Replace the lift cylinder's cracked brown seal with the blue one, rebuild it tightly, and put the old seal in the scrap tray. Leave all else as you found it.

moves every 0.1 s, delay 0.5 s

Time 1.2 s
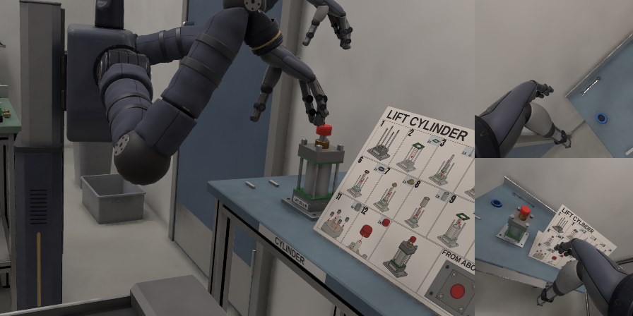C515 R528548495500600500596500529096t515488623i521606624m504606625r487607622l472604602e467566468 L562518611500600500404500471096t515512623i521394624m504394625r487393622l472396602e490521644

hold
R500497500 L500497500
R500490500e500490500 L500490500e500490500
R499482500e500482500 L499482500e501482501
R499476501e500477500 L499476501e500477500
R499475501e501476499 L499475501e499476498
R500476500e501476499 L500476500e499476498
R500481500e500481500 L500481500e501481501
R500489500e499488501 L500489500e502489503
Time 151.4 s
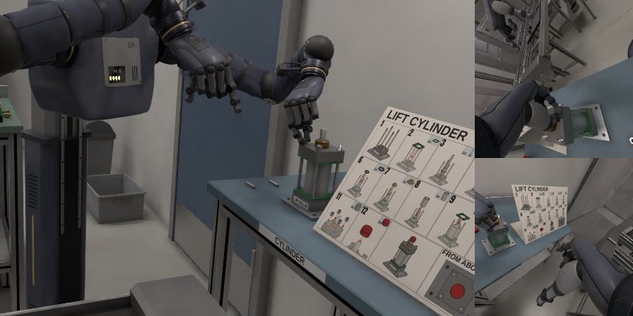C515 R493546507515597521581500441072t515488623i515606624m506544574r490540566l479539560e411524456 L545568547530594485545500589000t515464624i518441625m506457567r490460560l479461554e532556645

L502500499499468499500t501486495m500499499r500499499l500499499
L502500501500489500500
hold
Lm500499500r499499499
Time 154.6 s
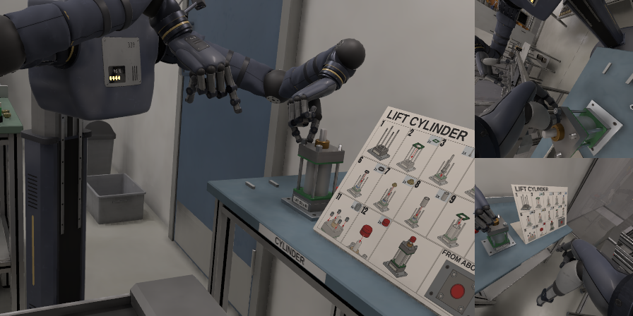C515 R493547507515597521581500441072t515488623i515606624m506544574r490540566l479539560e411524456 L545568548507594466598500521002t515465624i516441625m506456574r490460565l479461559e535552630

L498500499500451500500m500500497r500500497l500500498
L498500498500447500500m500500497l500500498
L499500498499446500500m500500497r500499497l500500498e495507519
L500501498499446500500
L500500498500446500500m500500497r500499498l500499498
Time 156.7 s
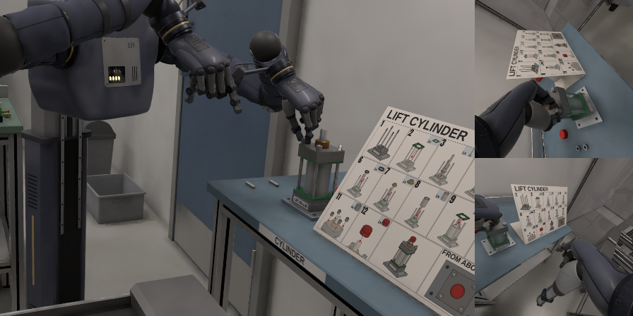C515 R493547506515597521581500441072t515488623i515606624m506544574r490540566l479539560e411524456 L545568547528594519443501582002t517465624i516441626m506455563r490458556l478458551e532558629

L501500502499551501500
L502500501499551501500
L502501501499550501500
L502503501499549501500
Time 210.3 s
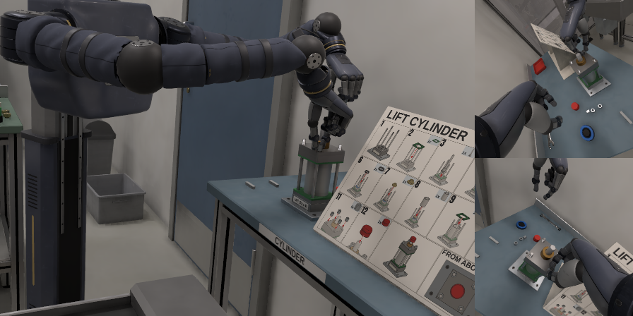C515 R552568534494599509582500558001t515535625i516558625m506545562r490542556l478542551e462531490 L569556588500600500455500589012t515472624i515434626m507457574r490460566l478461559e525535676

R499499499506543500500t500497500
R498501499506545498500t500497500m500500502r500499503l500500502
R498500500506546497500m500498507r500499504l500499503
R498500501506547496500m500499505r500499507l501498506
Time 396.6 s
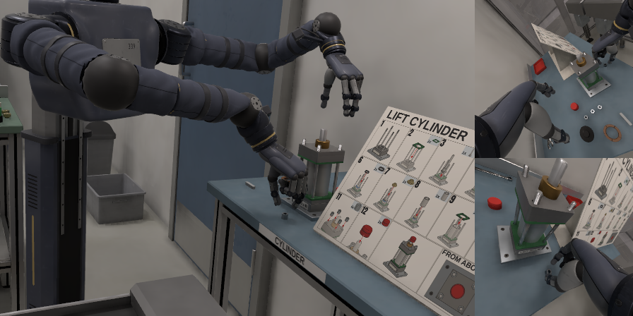C515 R537601526503600510595500470011t515528624i515565626m506544575r490540566l478539560e451537477 L569556587500600500454500589090t515506624i524401625m507401625r490460566l478461559e525537675

hold
R499507498500499500500
R499513497
R499513498500499500500
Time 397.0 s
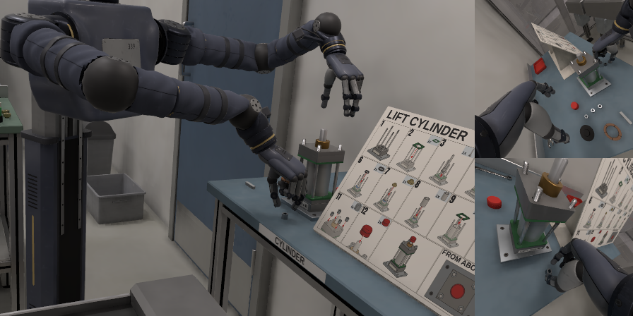C515 R537601526503599510595500470011t515528624i515565626m506544575r490540566l478539560e451538477 L569556588500600500454500589090t515506624i524401625m507401625r490460566l478461559e525537675

R500508499
hold
hold
hold
Rt500506500i500494500
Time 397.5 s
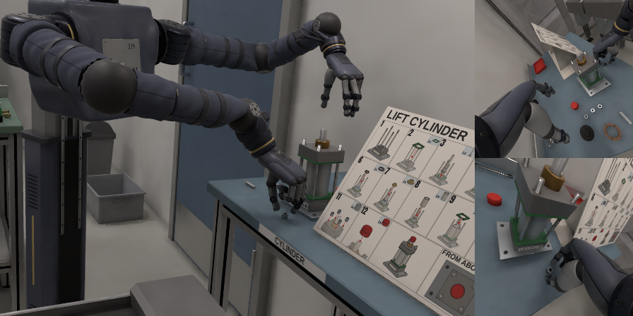C515 R536605525503599510596500471011t515528624i515565626m506544575r490540566l478539560e450540477 L569556588500600500454500589090t515506624i524401625m507401625r490460566l478461559e525537675

hold
Ri500494500
Rt500505500i501494500
Ri501494500
Rt501502499i501496498
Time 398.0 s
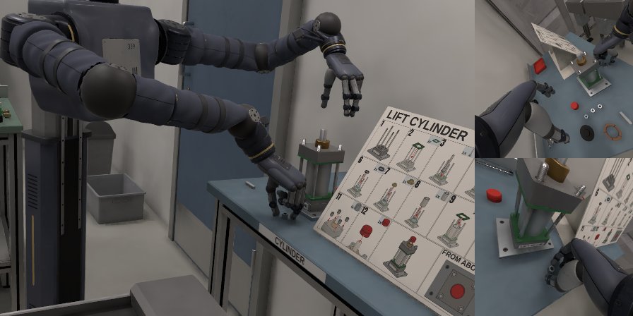C515 R537606525503599510596500471011t515528624i515565626m506544575r490540566l478539560e450541477 L569556588500600500454500589090t515506624i524401625m507401625r490460566l478461559e525537675

Rt501508497i501491496m500500498r500501498l501500498
Rt501514495i502487494m500500497r500500497
Rt501515495i502487495m500500497r500500497l501500497
Ri502487495m500500497r500500497l501500497
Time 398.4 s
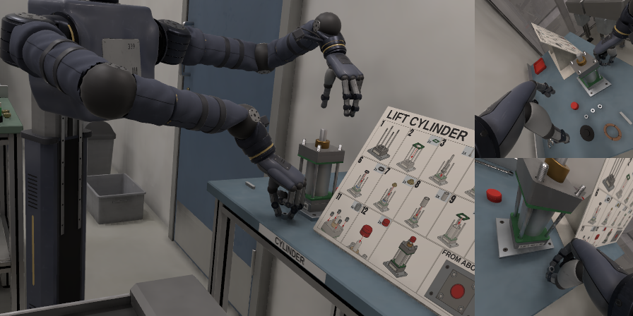C515 R537606525503599510596500471003t515533625i516559626m506544575r490540566l478539560e450541477 L569556588500600500454500589090t515506624i524401625m507401625r490460566l478461559e525537675

Rt502514495m500500497r500500497
Rm500500497r500500497l500500498
Rm500500497r500500497l500500498
R499494500
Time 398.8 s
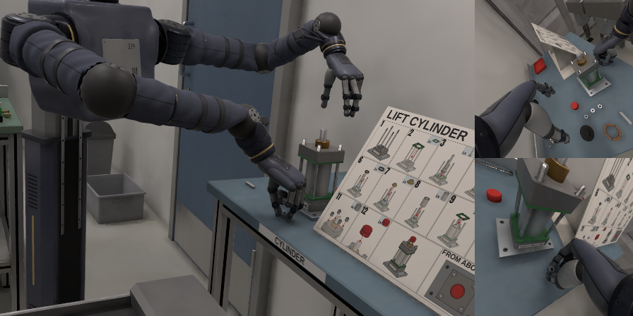C515 R537606525503599510596500471001t515534624i516557625m506544573r490540564l479539558e450541477 L569556588500600500454500589090t515506624i524401625m507401625r490460566l478461559e525537675

R499483500m500500497r500501497l500501498
R500469500e500482497
R500456500m500500497l500501498e499473496
R500447500e500469497
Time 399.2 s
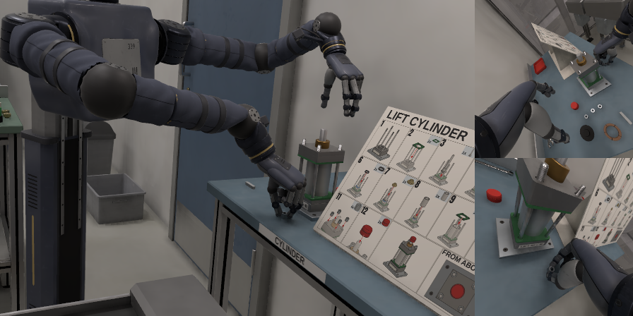C515 R536606525503599510596500471001t515535624i516557625m507544569r490540561l479539555e450541477 L569556588500600500454500589090t515506624i524401625m507401625r490460566l478461559e525537675

R500445501m500500497r499501499l500501499e499469498 Le500498501
R502447502500496501500e499473500
R507448503500489501500e499475501
R513459506500479500500m500501499r500502499l500501499e503485504
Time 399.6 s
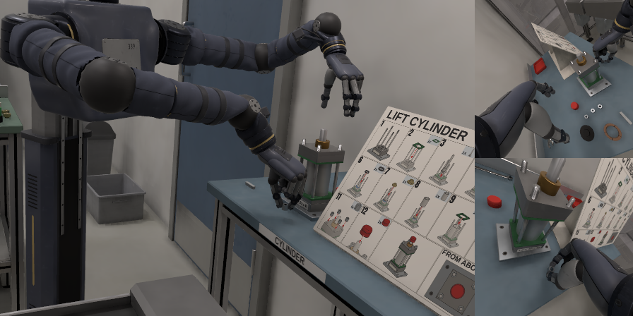C515 R536596525503599510596500471001t515535624i516557625m507544566r491541557l479540553e450533475 L569556588500600500454500589090t515506624i524401625m507401625r490460566l478461559e525537675

R519474510501469500500e508498507
R523487512501463500500e516509513
R524493511500461500500e521514519
R522496511500464499500e523514523
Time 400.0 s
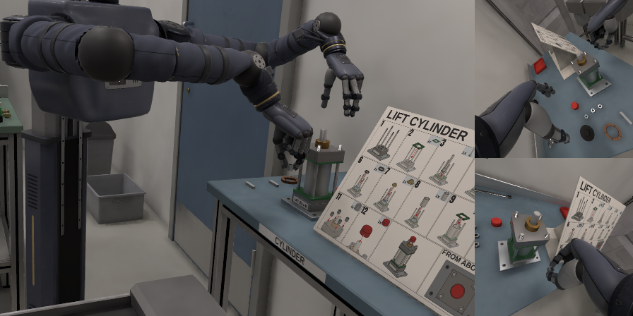C515 R537573526502600510597500476001t515535624i516557625m507545563r490542557l478541551e449521475 L569556588500600500454500589090t515506624i524401625m507401625r490460566l478461559e525536675

R517498510500470499500
R511502506500480499500
R504506502500491499500
R500505500
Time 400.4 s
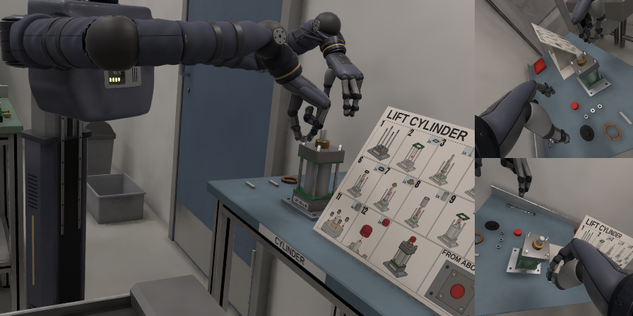C515 R544563530498599510599501515001t515535624i516557625m507545562r490543556l478542550e453521479 L569556588500600500454500589090t515506624i524401625m507401625r490460566l478461559e525536675

R500503499
R500501499
hold
hold
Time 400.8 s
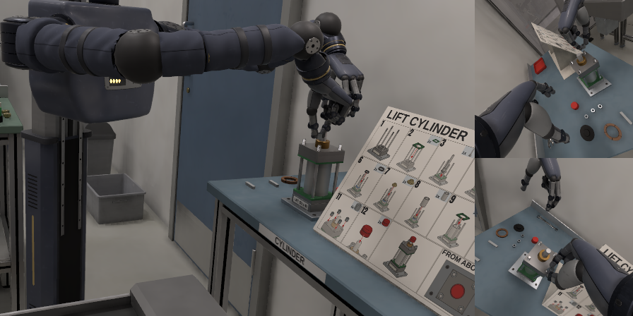C515 R551562534494599509583500556002t515535624i516557625m507545562r490543556l478542550e462526489 L569556588500600500454500589090t515506624i524401625m507401625r490460566l478461559e525536675

hold
hold
R500502501
R501505502
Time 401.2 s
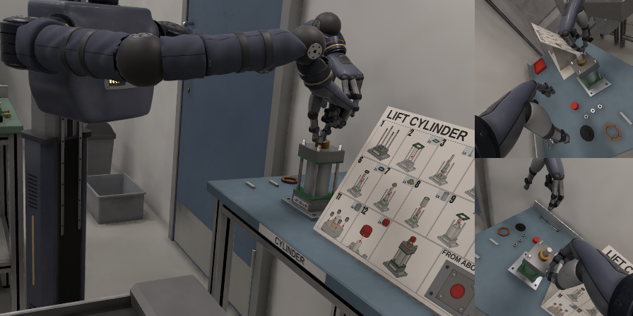C515 R552564534494599509582500557002t515535624i516557625m507545562r490543556l478542550e462527489 L569556588500600500454500589090t515506624i524401625m507401625r490460566l478461559e525536675

R501507501
R501506500
R500505500
R499505500
R499504500
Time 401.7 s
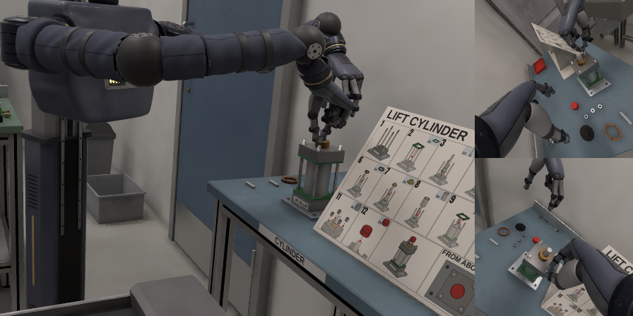C515 R552564534494599509582500557002t515535624i516557625m507545562r490543556l478542550e462528489 L569556588500600500454500589090t515506624i524401625m507401625r490460566l478461559e525536675

R500502500t503514496
hold
hold
hold
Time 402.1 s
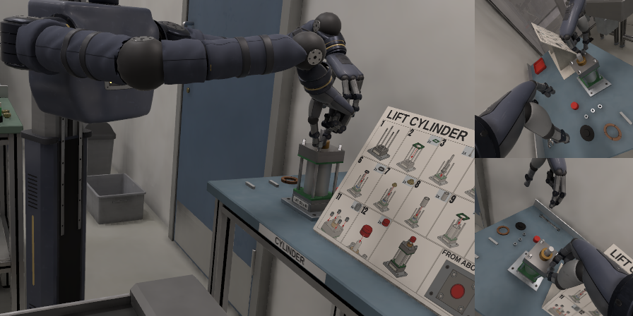C515 R552567534494599509582500557002t515535624i516557625m507545562r490543556l478542550e462529489 L569556588500600500454500589090t515506624i524401625m507401625r490460566l478461559e525536675

hold
R499501500502511501500
R498501499503524502500
R498500499504533502500e489485487
R498500499505539501500
R498501499506542500500e494495493
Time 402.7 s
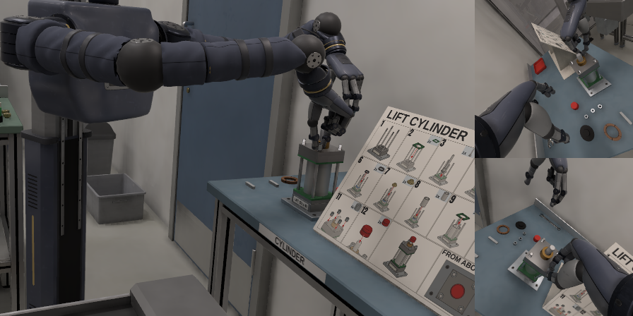C515 R552568534494599509582500557002t515535624i516557625m507545562r490543556l478542550e462530489 L569556588500600500454500589090t515506624i524401625m507401625r490460566l478461559e525536675

R497501499507543500500e499513497
R497501499507545499500
R497501500506548497500
R497501501505550496500
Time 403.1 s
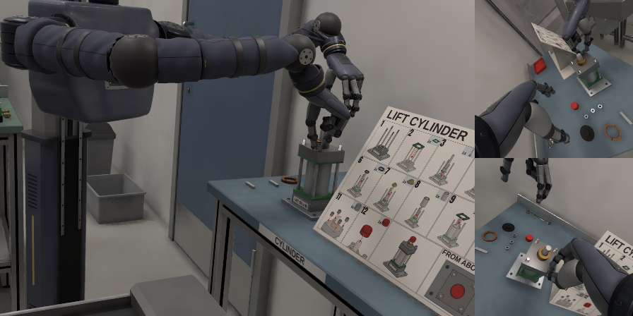C515 R552568534496599515597500523001t515535624i516558625m507545562r490543556l478542550e458525484 L569556588500600500454500589090t515506624i524401625m507401625r490460566l478461559e525536675

R497501502505550495500
R497501502504550494500e522496531
R498501502503551493500e525494539
R498500503501543494500
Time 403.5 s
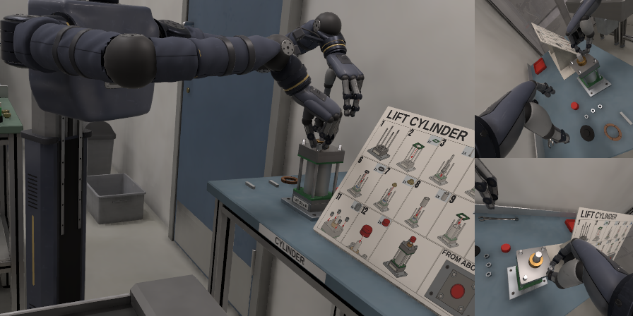C515 R552568534508597524594501467001t515536624i516559625m507545562r490543556l478542550e458528484 L569556588500600500454500589090t515506624i524401625m507401625r490460566l478461559e525536675

R499500502500524497500
hold
hold
hold
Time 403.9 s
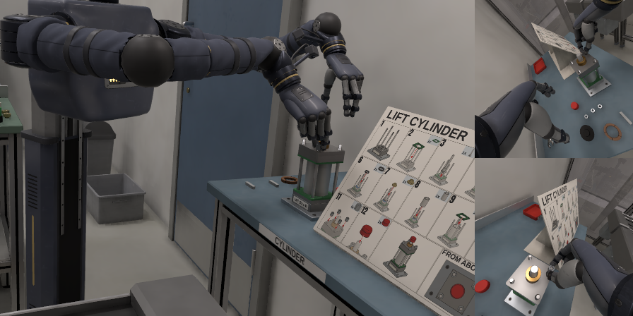C515 R551568534534593515539500408001t515536624i516558625m507545562r490543556l478542550e467526498 L569556588500600500454500589090t515506624i524401625m507401625r490460566l478461559e525536675

R500499499499489502500t501507497i501491497
R501497498499475504500t500501500i500498500
R501496498499463505500t500499500i500501500e481492468
R501495498498455506500t500498500i500502500e479493467
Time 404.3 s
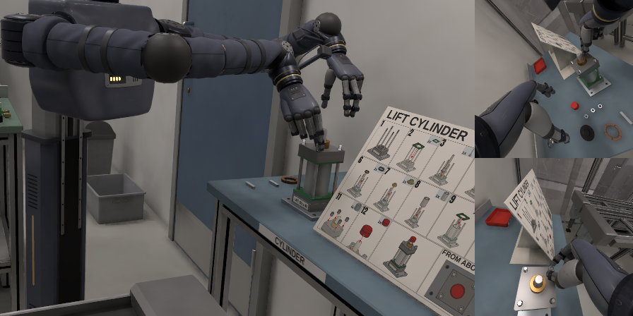C515 R551568534541591504509500400001t515536624i516559625m507545562r490543556l478542550e470527504 L569556588500600500454500589090t515506624i524401625m507401625r490460566l478461559e525536675

R502496498496451506500t500497500i500503500e479498470
R502497499495450505500t500497500e482501476
R502499500495452504500i500502500m500500501r500499501l500500501
R502499500495453503500t500498500m500499505r500498504l500498504e491500490
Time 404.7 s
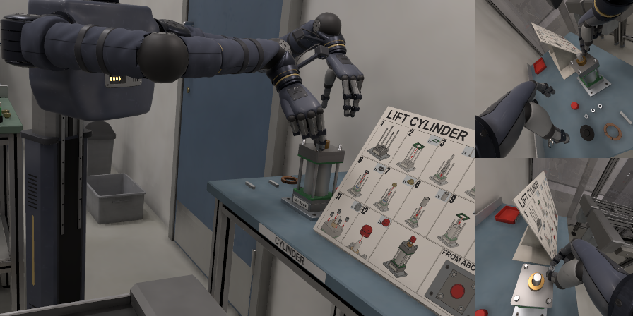C515 R552568534536593510527500404002t515535624i516559626m507545562r490543556l478542550e468527499 L569556588500600500454500589090t515506624i524401625m507401625r490460566l478461559e525536675

R502501500494455501500m500497505r500499503l501497504
R502501500494456500500m500497506r500498506l501499503
R501502501494457499500m499500506r500499504l500500502
R501502501494457498500m499501505r500500504l500500502
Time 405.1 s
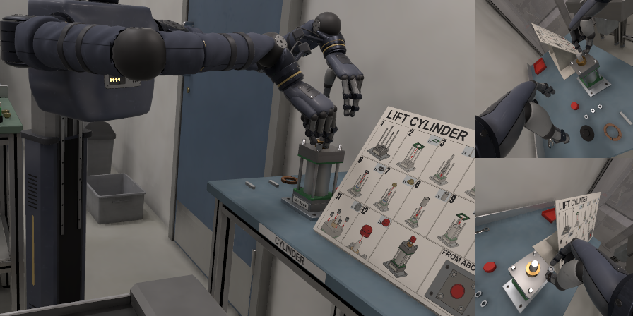C515 R551566534512597523588500452007t515532624i516563626m507545562r490543556l478542550e459525485 L569556588500600500454500589090t515506624i524401625m507401625r490460566l478461559e525536675

R500503501495461498500m500501504r500500503
R499502501497477498500l500500502
Rm500500502r500500502
Rr500500502l500500502
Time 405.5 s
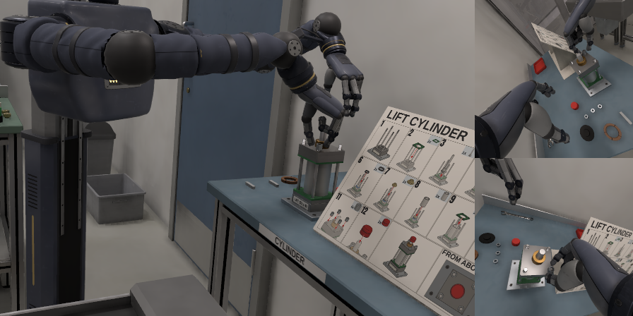C515 R552567534497599517599501517008t515530624i516564626m507542568r490541561l478540555e459528485 L569556588500600500454500589090t515506624i524401625m507401625r490460566l478461559e525536675

hold
Rt500504500i500494499l501499502
hold
Rt500504500i500494500
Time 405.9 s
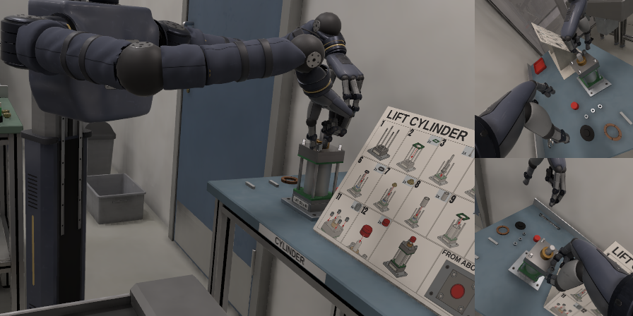C515 R552568534494599509582500557008t515530624i516564626m507543573r490541565l478540557e462532489 L569556588500600500454500589090t515506624i524401625m507401625r490460566l478461559e525536675

Rt500504500i500501500
Rt500503499i500497499r500500499
Rt501508498i502491497m500500498r500500497l500501498
Rt501512496i502485495m500500497l501500497
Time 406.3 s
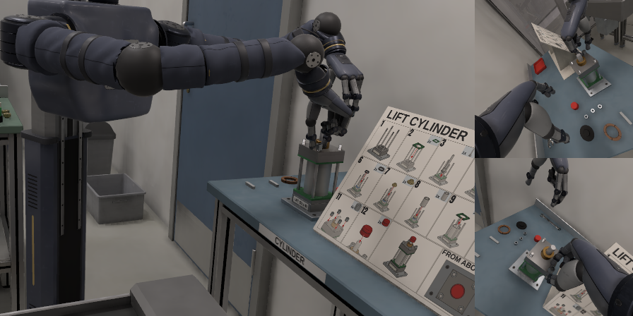C515 R552568534494599509582500558007t515531624i516563626m506543574r490541566l478539559e462532489 L569556588500600500454500589090t515506624i524401625m507401625r490460566l478461559e525536675

Rt501513495i502485494m500500497r500500497l501500497
R500500499501506501500t501515495i502484494m500500497r500500497l501500497e498495497
R500499498503522502500m500500497r500500497
R499499498505537502500t502516495m500500497r500500497l500500498
R498500498506543501500i503484494m500500497r500500497l500500498
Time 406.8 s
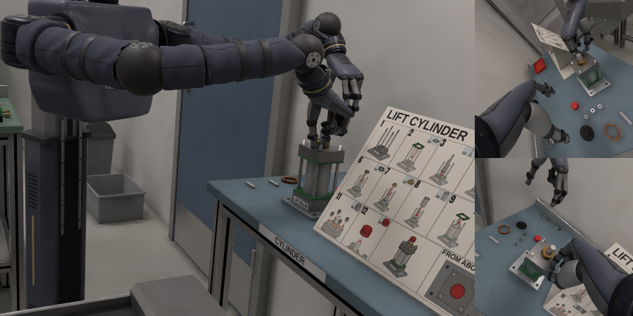C515 R552568534494599508582500558001t515535624i516559625m506544573r490541565l479539558e462532489 L569556588500600500454500589090t515506624i524401625m507401625r490460566l478461559e525536675

R498500498506543500500m500500497l500500498e494501493 Le500500500
R498500498507543499500m500500497r500501497l500501498
R498500498507545498500m500500497
R498500499506547498500
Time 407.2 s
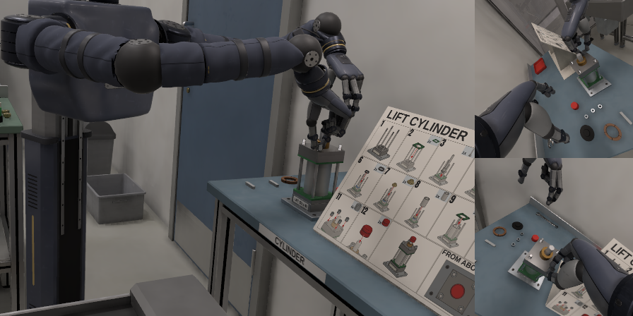C515 R552568534494599513592501538001t515535624i516558625m506544570r490540561l479539555e459529486 L569556588500600500454500589090t515506624i524401625m507401625r490460566l478461559e525536675

R497500500506551496500m500501497r499501499l500501499
R497500501506556494500
R497500502505558493500e526498539
R497500502503555493500r500501499l500501499e527490545
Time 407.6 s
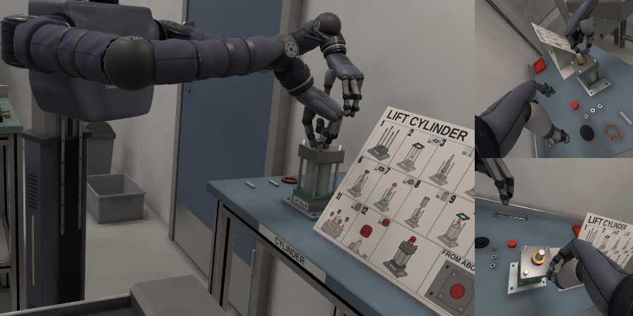C515 R552568534504598522599500483000t515536624i516558625m506544566r490540558l479540553e458529483 L569556588500600500454500589090t515506624i524401625m507401625r490460566l478461559e525536675

R497499502501536495500
R498499501500514498500
R498499499
hold
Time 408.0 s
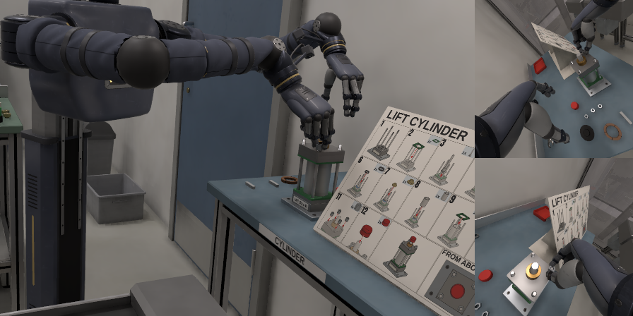C515 R552568534527594519559500419001t516535624i517558625m506545563r490542557l478541551e463529491 L569556588500600500454500589090t515506624i524401625m507401625r490460566l478461559e525536675

R498499500500498500500t502513495i502487495
R499498499500489502500t500505498i500495498
R500497498500477504500t500499500i500501500
R500495498499465505500t500498500i500502500e482494469
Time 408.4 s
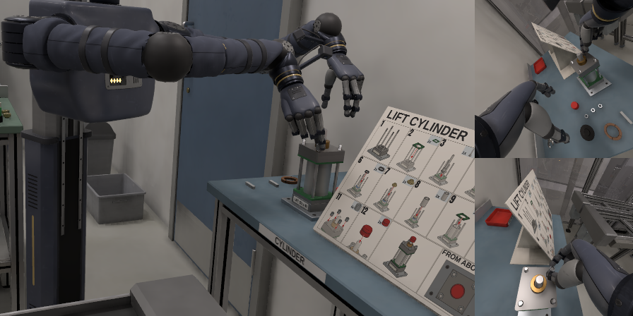C515 R552568534540591503509500400001t515535624i517558625m506545563r490542556l478542551e470527504 L570556588500600500454500589090t515506624i524401625m507401625r490460566l478461559e525536675

R501495498498455506500t499497500i500503500e478492466
R501497499496450506500t500496500i500503500e476497467
R502499499495450505500m500500502r500499502l500499501
R503498500495451504500
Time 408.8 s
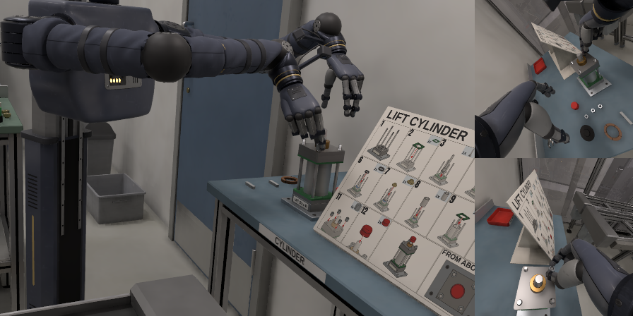C515 R552568534539592506515500401002t516535624i517558625m506545563r490543556l478542551e469526502 L570556588500600500454500589090t515506624i524401625m507401625r490460566l478461559e525536675

R502500500495453503500i499501500m500499505r500500503l500499503e491500489
R501500500495455501500m500500504r500500504
R501500501494456500500t499500500m500499506r500499503l501499506
R501503501494456499500m500501504r500497504l501499504
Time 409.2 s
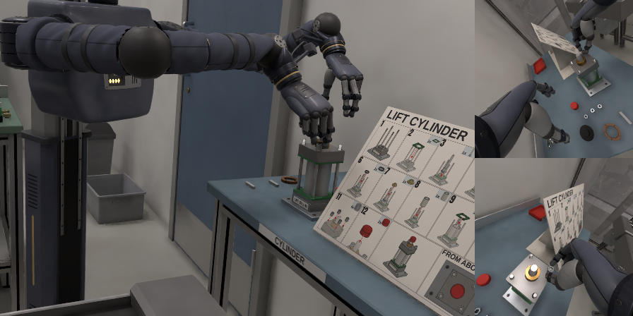C515 R551567534519596522576500435008t515531624i516562626m506545563r490542556l478542551e460525487 L569556588500600500454500589090t515506624i524401625m507401625r490460566l478461559e525537675

R502503501494456498500m500501503r500498504l500500503
R501503501495460498500m500500502l500500502e511509515
R500502501497476498500m500500502l501499502
Rr500501501l501499502
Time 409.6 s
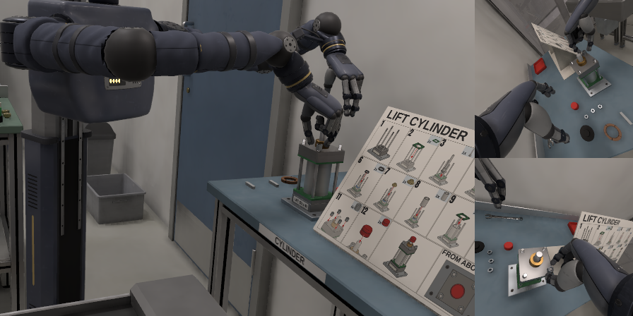C515 R551566534500598519600501499009t516530624i516564626m507544567r490542560l478541554e458527484 L569556588500600500454500589090t515506624i524401625m507401625r490460566l478461559e525536675

Rm500500502r500501501
R499499499500500500500r500501501
R500500500
Rt500504500i500494500m500499501
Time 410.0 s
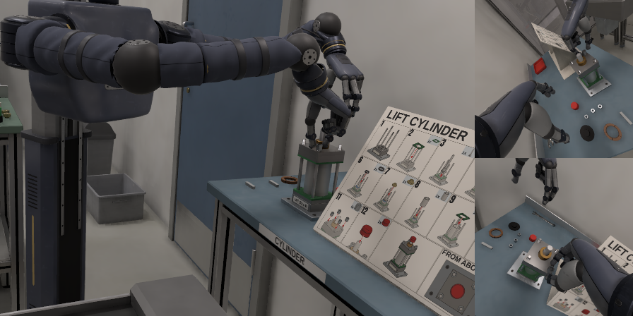C515 R552568534493599509583500555009t515530624i515564626m507544572r490539564l478540558e462531489 L569556588500600500454500589090t515506624i524401625m507401625r490460566l478461559e525536675

hold
Rt500504500i500494500
Rt500504500i500495500
Rt501503499i501495498
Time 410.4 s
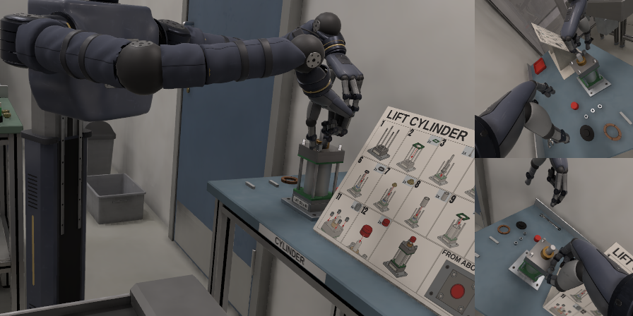C515 R552568534494599509582500558009t515530624i515564626m507544574r490540565l479539560e462531489 L569556588500600500454500589090t515506624i524401625m507401625r490460566l478461559e525536675

Rt501509497i502488496m500500497r500500498l500500498
Rt502515495i503483493r500500497
Rt502516494i503482493m500500497l501500497
R499499499501504500500t502517494m500500497r500500497
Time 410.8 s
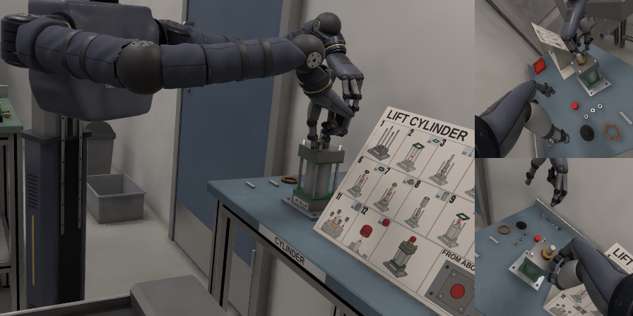C515 R552568534494599509582500558003t515533624i516559626m507543575r490540566l479539560e462531489 L569556588500600500454500589090t515506624i524401625m507401625r490460566l478461559e525536675

R499499498503520501500m500500497r500500497l501501497
R499499498505536502500t502516495m500500497
R498499498506543502500m500500497r500500497l500500498
R498500498506543501500i503482493m500500497l500500498e494496492
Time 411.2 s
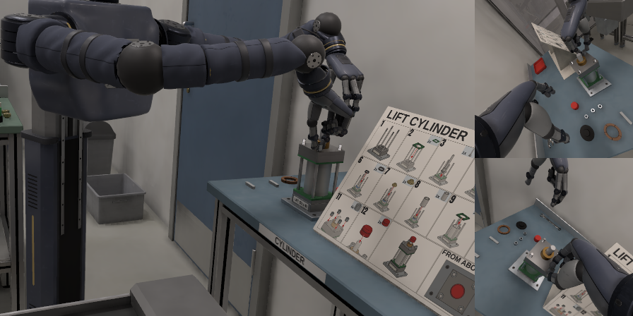C515 R552568534494599509582500558001t515534624i516557626m507543572r490540564l479539558e462531489 L569556588500600500454500589090t515506624i524401625m507401625r490460566l478461559e525536675

R498500498506543500500m500500497r500501497l500500498e498503498 Le501503498
R497499498506545498500
R497499499506547497500m500500497l500501498
R496500500506551496500
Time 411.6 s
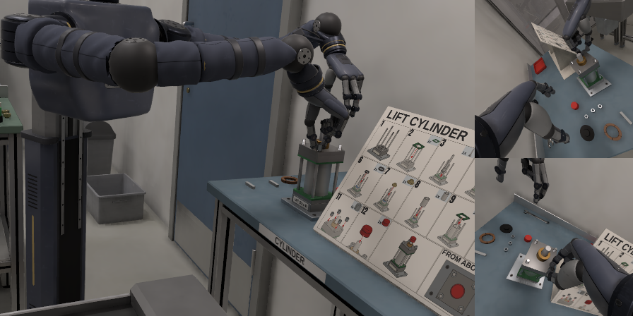C515 R552568534496599516597500525001t515535624i516558626m507544569r490540560l479540555e459530486 L569556588500600500454500589090t515506624i524401625m507401625r490460566l478461559e525536675

R496500501506555495500m500501498r499501499e521497526
R496500502504557493500e526497536
R497500503502557493500e528492545 Le500501500
R497499503501539495500r500501499l500501499
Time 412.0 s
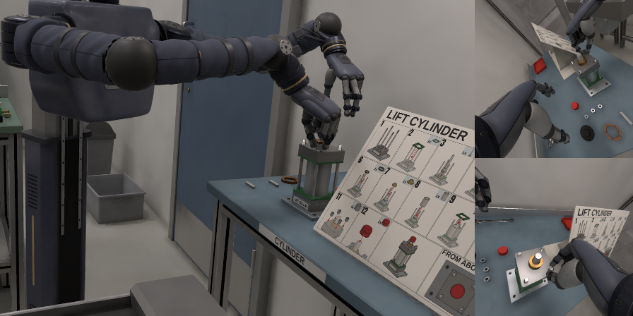C515 R552568534511597523592500460001t515535624i516558626m507544565r491541558l479540553e458529484 L570556588500600500454500589090t515506624i524401625m507401625r490460566l478461559e525537675

R498499502500516498500
hold
hold
R499498499500488502500t501511496i503487495r500501500e494495488
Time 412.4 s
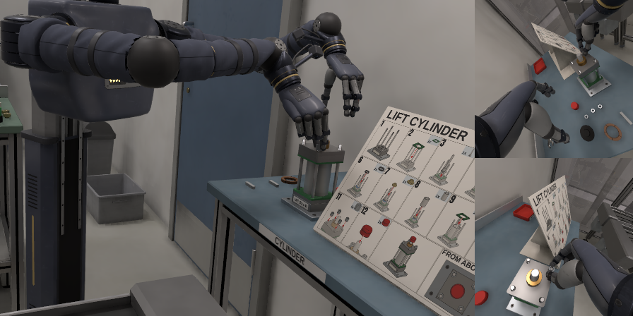C515 R552568534536593512533500406001t516535624i516557626m507545563r490542557l478541551e465528495 L569556588500600500454500589090t515506624i524401625m507401625r490460566l478461559e525536675

R500496499499475504500t500505498i501494498
R500495498499463505500t499500500i500501500r500499500
R501494498498454506500t500498500i499502500r500499500e477495465
R501496499496451506500t500497500i499502500e479497470
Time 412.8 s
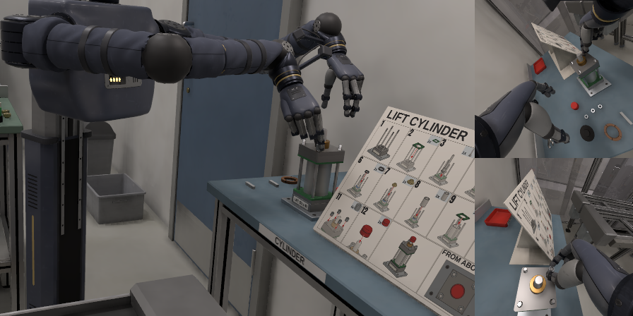C515 R552568534541591504509500400001t515535624i516557626m507545563r490542556l478542550e470527504 L569556587500600500454500589090t515506624i524401625m507401625r490460566l478461559e525537675

R502498500495450505500t500496500i499503500e481499476
R502500500495451504500i500503499 Le500501500
R502500500494453503500t500499500
R502499500494455501500
